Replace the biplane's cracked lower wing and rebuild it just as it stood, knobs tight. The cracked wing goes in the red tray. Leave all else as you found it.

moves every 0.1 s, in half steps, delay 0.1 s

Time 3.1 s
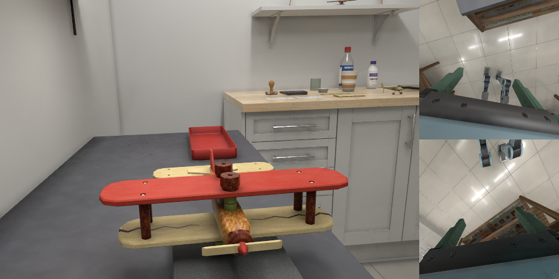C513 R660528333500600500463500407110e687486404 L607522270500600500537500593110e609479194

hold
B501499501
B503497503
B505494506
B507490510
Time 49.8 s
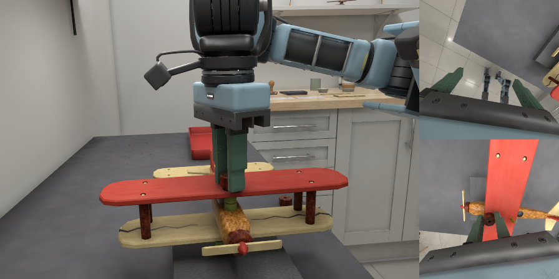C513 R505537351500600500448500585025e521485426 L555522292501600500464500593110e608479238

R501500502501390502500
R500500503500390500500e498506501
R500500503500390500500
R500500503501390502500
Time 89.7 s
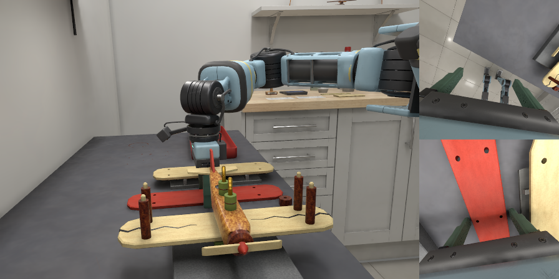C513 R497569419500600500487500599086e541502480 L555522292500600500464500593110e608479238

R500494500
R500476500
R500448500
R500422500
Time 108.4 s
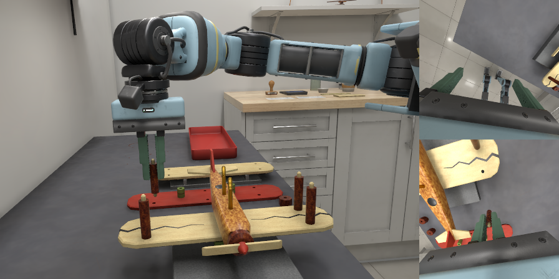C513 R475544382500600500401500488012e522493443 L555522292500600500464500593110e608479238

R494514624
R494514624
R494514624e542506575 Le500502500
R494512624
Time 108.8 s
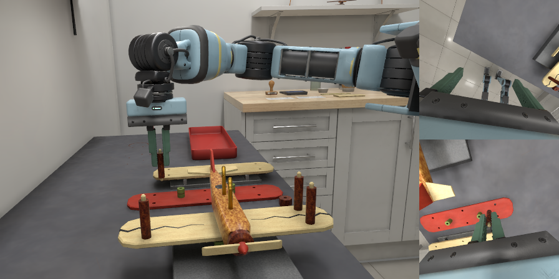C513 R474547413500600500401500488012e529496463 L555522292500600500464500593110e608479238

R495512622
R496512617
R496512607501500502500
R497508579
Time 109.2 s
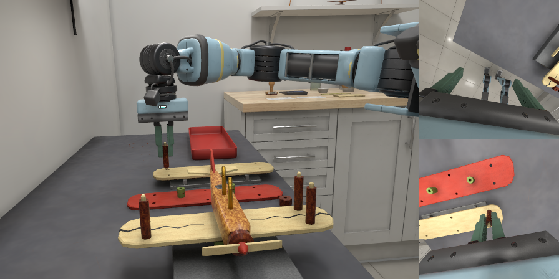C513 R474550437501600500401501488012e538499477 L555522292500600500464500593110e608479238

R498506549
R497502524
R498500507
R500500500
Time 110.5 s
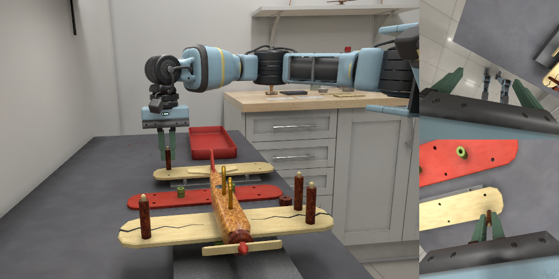C513 R473556449500600500401500488012e542501482 L555522292500600500464500593110e608479238

hold
R500500500500500500512
hold
hold
hold
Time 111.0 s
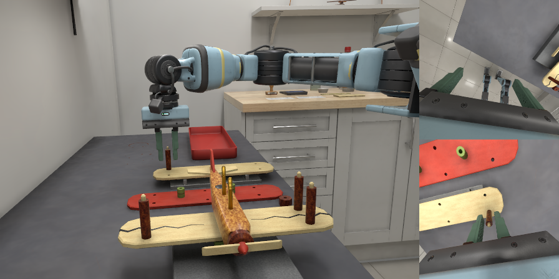C513 R473556449501600500401500488024e543501482 L555522292500600500464500593110e608479238

R500490500
R500472500
R500456500
R500448497e499478496 Le500500500
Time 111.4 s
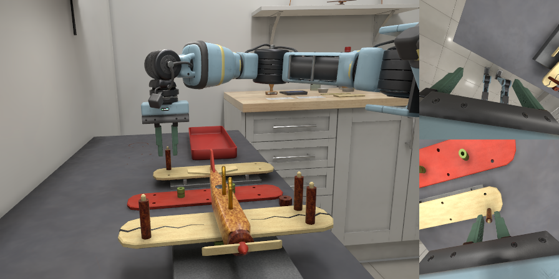C513 R473552449500600500401500488024e543501482 L555522292500600500464500593110e608479238

R501456483
R503476460
R502488432
R502490405
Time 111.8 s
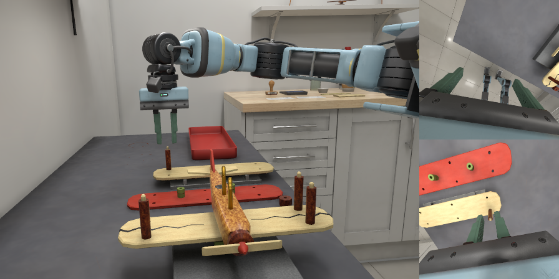C513 R474544443500600500401500488024e541497480 L555522292500600500464500593110e608479238

R505488387500500500503
R507488383
R507488380500500500500e462484438
R505486381e462478429
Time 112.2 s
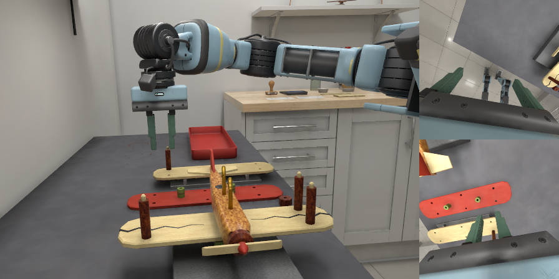C513 R475541419500600500401500488027e533495470 L555522292500600500464500593110e608479238

R505486381
R507486383
R505486381
R505490381
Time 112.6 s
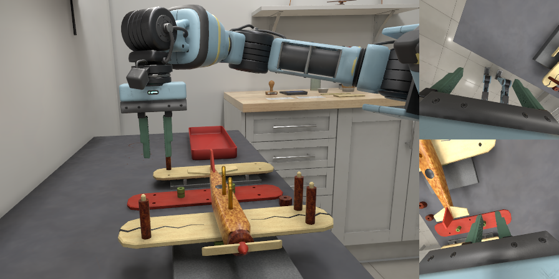C513 R476538392500600500401500488027e525491453 L555522292500600500464500593110e608480238

R505488381500500500500
R505486381
R506488386
R506490391
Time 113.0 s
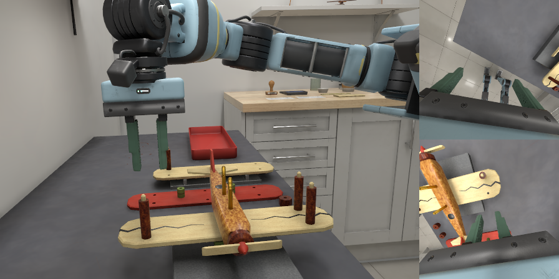C513 R477536369501600500401501488027e521490431 L555522292500600500464500593110e608480238

R503492412e505490411
R503494442e507490441
R501496467
hold
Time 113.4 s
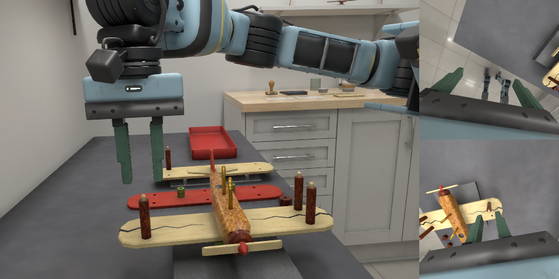C513 R478534349501600500401501488027e521488412 L555522292500600500464500593110e608479238

hold
R500498500
hold
hold
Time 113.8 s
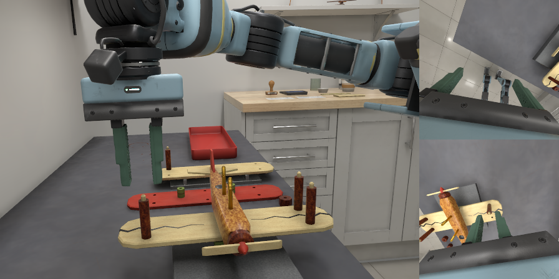C513 R478534348500600500401500488027e522488410 L555522292500600500464500593110e608479238

R500514500
R498528501
R500542503
R501546502
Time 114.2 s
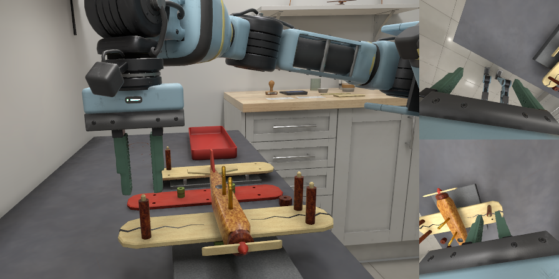C513 R478538348500600500401500488027e521489411 L555522292500600500464500593110e608479238

R500540500
R500528500
R500516500
hold
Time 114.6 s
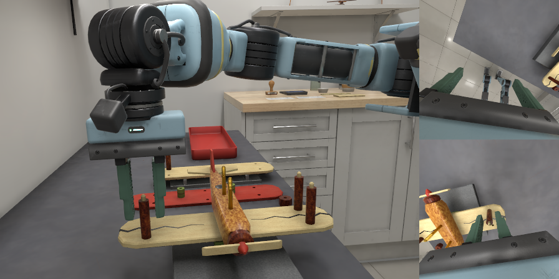C513 R478546348500600500401500488027e520493412 L555522292500600500464500593110e608479238

hold
R500500500500502500482
hold
hold
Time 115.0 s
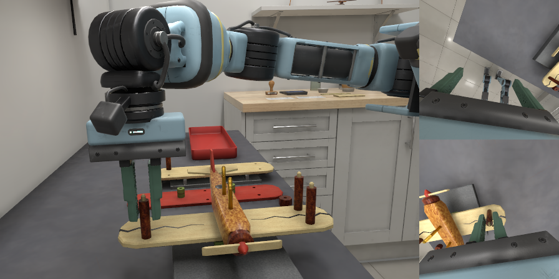C513 R478546348500600500401500489013e520494412 L555522292500600500464500593110e608479238

hold
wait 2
R500486500
R500472503
R499472520
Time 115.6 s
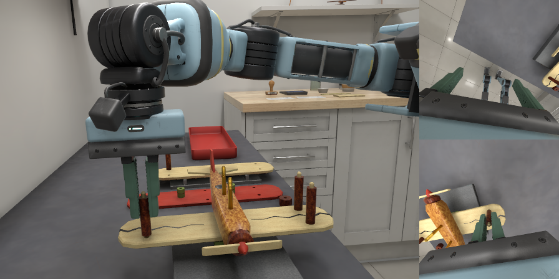C513 R478544348500600500401500489012e520493412 L555522292500600500464500593110e608479238

R498482544
R496498578
R496510605
R495516619
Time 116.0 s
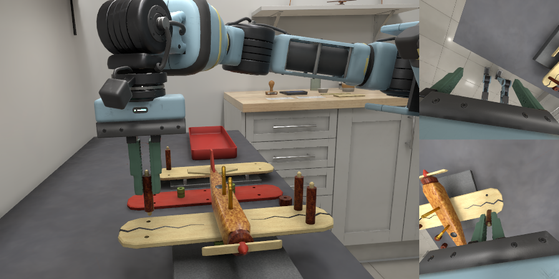C513 R477541361500600500401500489012e520491422 L555522292500600500464500593110e608479238

R496516623
R497516625e523506605 Le498500501
R497518625502498499500e529506600
R494516624e533510593
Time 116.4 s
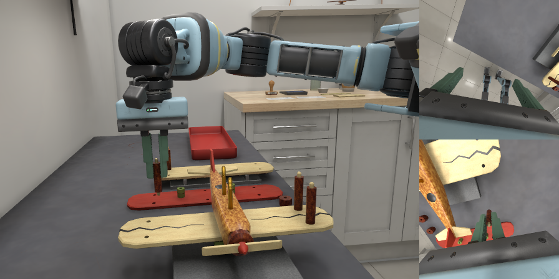C513 R476545388500600500401500488012e523493446 L555522292500600500464500593110e608479238

R494516624e537514588
R494516624e541514581
R494516624e543512574
R495516619e541512565
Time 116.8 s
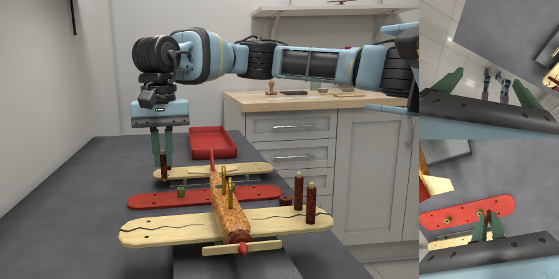C513 R475549416500600500401500488012e530496465 L555522292500600500464500593110e608479238

R496514605e538510552
R497512579
R498506552
R498502525
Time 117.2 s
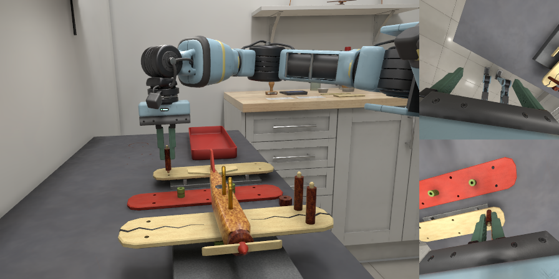C513 R475551436501600500401501488012e538499477 L555522292500600500464500593110e608479238

hold
hold
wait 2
R500510500
R500518500498500501500
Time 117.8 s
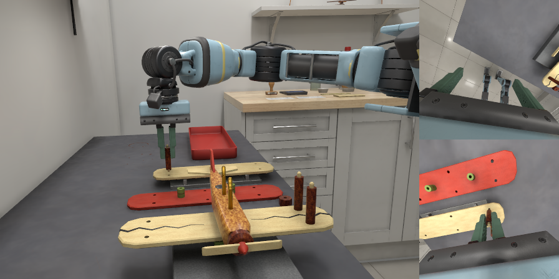C513 R475551438501600500401501488012e539499478 L555522292500600500464500593110e608479238

R500520500
R500516500
R500510500
hold
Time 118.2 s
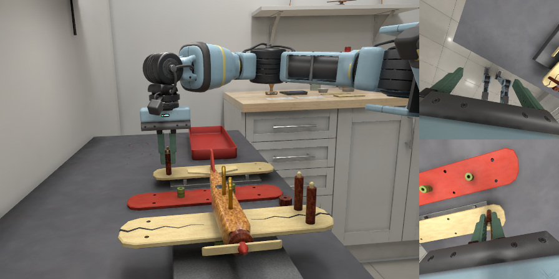C513 R475555438500600500401500488012e540500479 L555522292500600500464500593110e608479238

hold
R500500500500500500512
hold
hold
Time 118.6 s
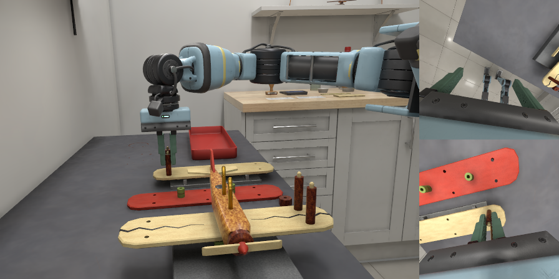C513 R475555438500600500401500488020e540500479 L555522292500600500464500593110e608479238

hold
hold
R500486500
R500466500
R500440500
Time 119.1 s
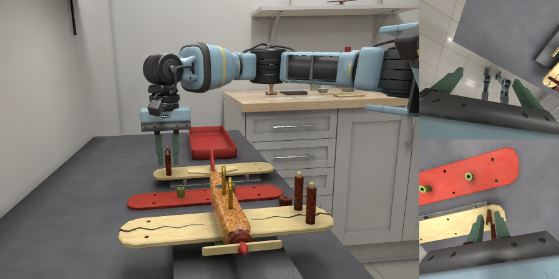C513 R475554438500600500401500488024e540500479 L555522292500600500464500593110e608479238

R502422499
R509424486
R522438470502500499503
R542462448e498482494
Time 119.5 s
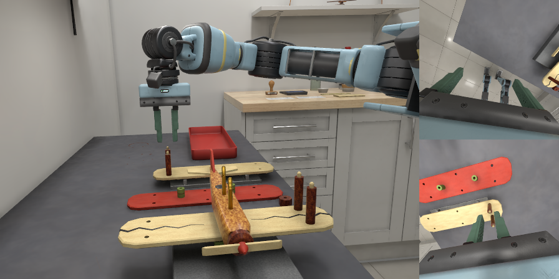C513 R475539437500600500401500488024e540496478 L555522292500600500464500593110e608479238

R559484425e500486497
R570496413e498490494
R574496409
R574494406
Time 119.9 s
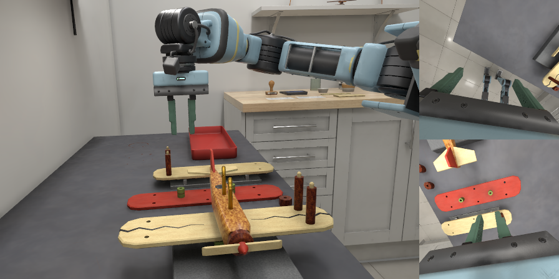C513 R487534422500600500401500488027e539493477 L555522292501600500464500593110e608479238

R574494406
R571496408
R571498408e473478454
R573496407
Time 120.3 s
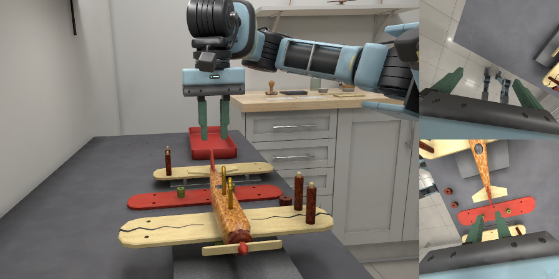C513 R503533402500600501401500488027e535491470 L555522292500600500464500593110e608479238

R574494409
R574496409
R571496408
R563498421e479476428
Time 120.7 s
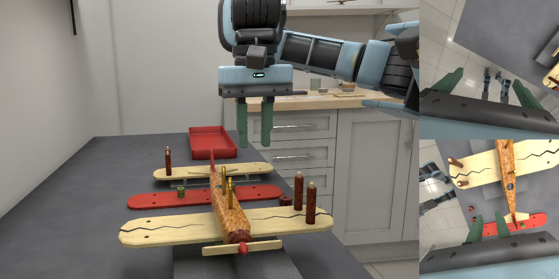C513 R520532381500600500401500488027e528486457 L555522292501600500464500593110e608479238

R553498436
R534504457
R516510478
R505510493
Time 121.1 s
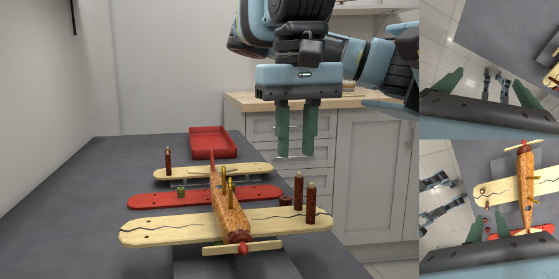C513 R531532367500600500401500488027e524482443 L555522292500600500464500593110e608479238

R502504499
hold
hold
R499514498
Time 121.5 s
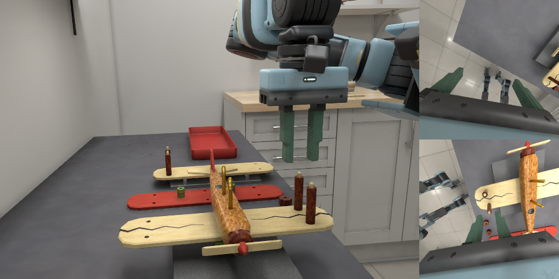C513 R532533366500600500401500488027e524483442 L555522292500600500464500593110e608479238

R499530498
R500542500
R500546500
R500540500
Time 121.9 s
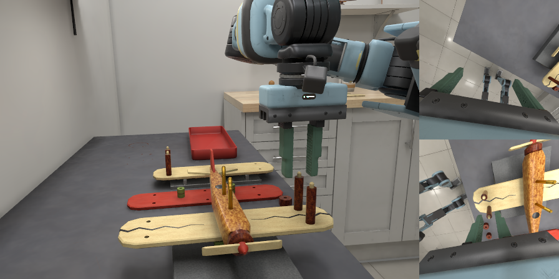C513 R532540366500600500401500488027e523486442 L555522292500600500464500593110e608479238

R500528500
R500516500
hold
R500500500
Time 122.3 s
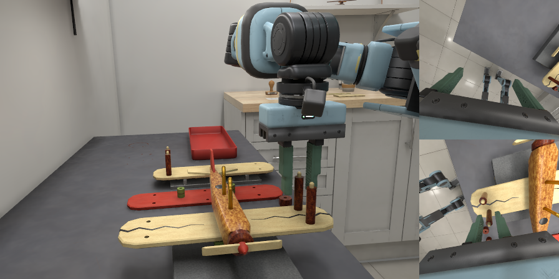C513 R532545366500600500401500488027e522489442 L555522292500600500464500593110e608479238

R500500500500502500483
hold
R500500500500500500500
hold
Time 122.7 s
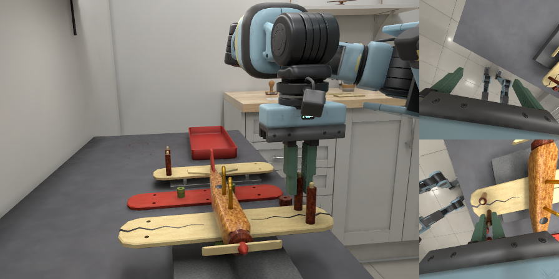C513 R532545366500600500401500489012e522489442 L555522292500600500464500593110e608479238

hold
R500500500500500500497
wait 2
R500486500
R500474503e505478503
R500480521e508486522
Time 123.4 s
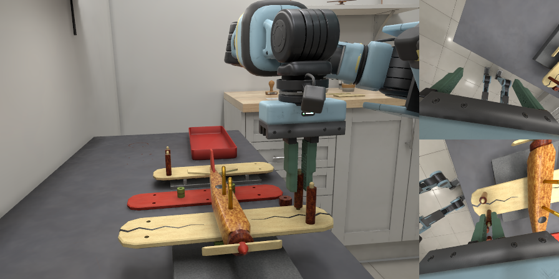C513 R532543366500600500401500488012e522489442 L555522292500600500464500593110e608479238

R498494547e513502545
R496506578e523512578
R496510605e538518605
R496512620e554524620
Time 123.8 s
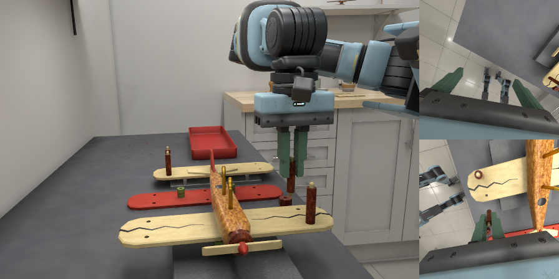C513 R531543379500600500401500488012e526488452 L555523292501600500464500593110e608479238

R494514624
R494514624
R494514624
R496514623
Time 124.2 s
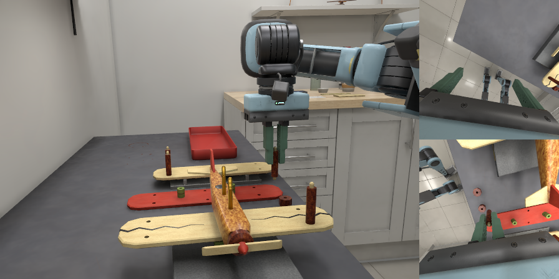C513 R530546406500600500401500488012e540495479 L555522292500600500464500593110e608479238

R496514626
R496514626
R494514624
R493512617e604530540
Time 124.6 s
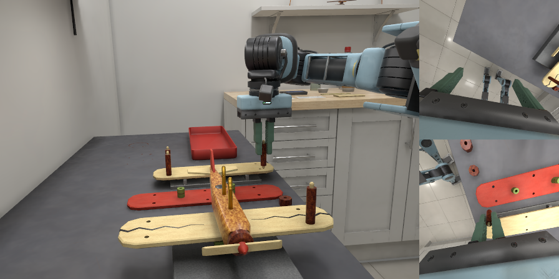C513 R530549434500600500401500488012e564503498 L555522292500600500464500593110e608479238

R496512607e590532527
R497508579
R498506552
R497504524
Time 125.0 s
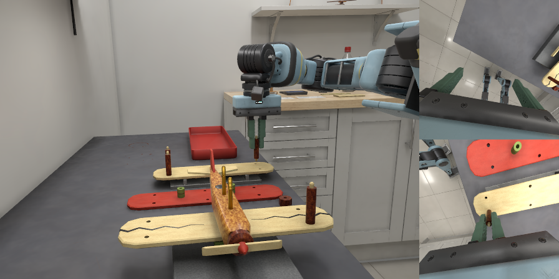C513 R529551454500600500401500488012e584509505 L555522292500600500464500593110e608479238

hold
hold
hold
R502508499
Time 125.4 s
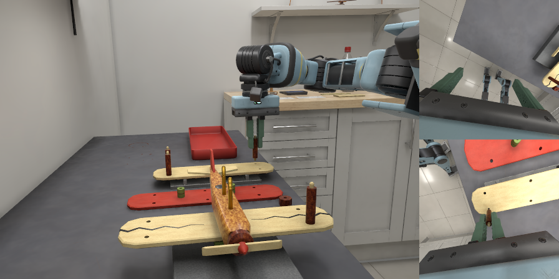C513 R529551456500600500401500488012e586509505 L555522292500600500464500593110e608479238

R500518497
R499520498
R500516500
hold
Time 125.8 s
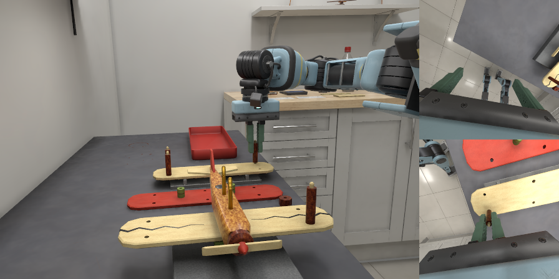C513 R529555456500600500401501488012e586509505 L555522292500600500464500593110e608479238

R500502500
hold
hold
R500500500500500500512
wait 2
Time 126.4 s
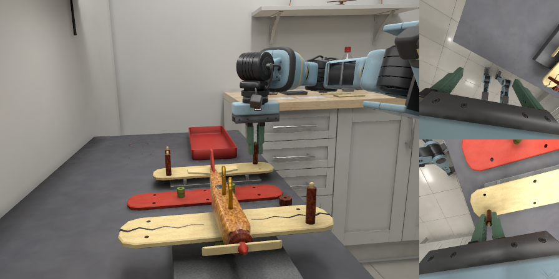C513 R529555456500600500401500488016e586509506 L555522292500600500464500593110e608479238

hold
R500490500
R500472500
R499456498
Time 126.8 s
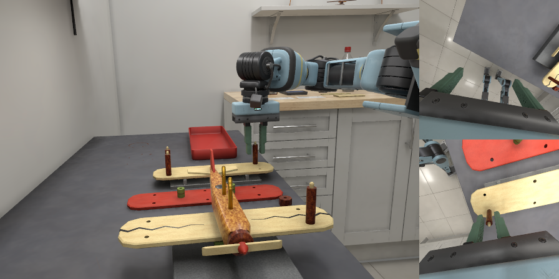C513 R529555456500600500401500488024e586509506 L555522292500600500464500593110e608479238

R500448497
R501456483
R503476460
R503488431
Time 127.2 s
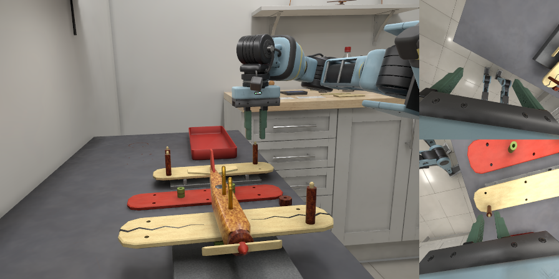C513 R529544454500600500401500489024e583508505 L555522292500600500464500593110e608479238

R504490404
R505488390500500500503
R507488383
R507488380e398464438
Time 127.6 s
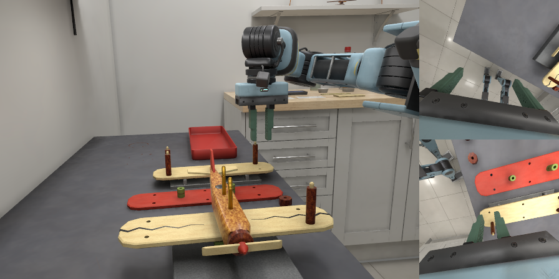C513 R530542435500600501401500488027e567503499 L555522292500600500464500593110e608479238

R505488381e399460427
R505486381e404456414
R505488381
R505488381
